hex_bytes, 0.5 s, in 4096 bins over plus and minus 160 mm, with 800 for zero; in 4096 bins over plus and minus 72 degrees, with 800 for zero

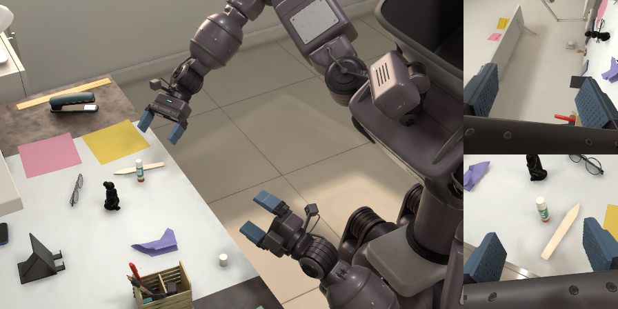R -209 1088 1405, -47 50 -73, -84 1 55, 94. L 45 1033 1035, -79 -25 55, -28 96 3, 94. Camera 1198, 0 64 77, 100 1 0

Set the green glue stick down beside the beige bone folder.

done
